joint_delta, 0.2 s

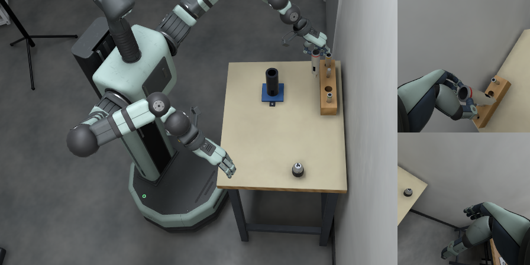R joints 151 39 60 107 71 -14 -24, 497 -200 396, 0 0 -100, 100 0 0, 81, tips 13 -10 103, 18 89 104, 3 90 105, -11 90 102. L joints 139 58 43 96 58 3 -45, 554 395 262, 1 0 -100, -98 -21 -1, 16, tips 15 -19 92, 14 -58 92, 5 -38 53, -9 -36 48. Torso joints 694. Base. Camera 941 -670 1611, -38 37 -84, 85 50 -16

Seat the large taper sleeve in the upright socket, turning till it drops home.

R500500500500500501500500 L574519503631615541660485t502478490i505522487m500500500r500500500 B500500500
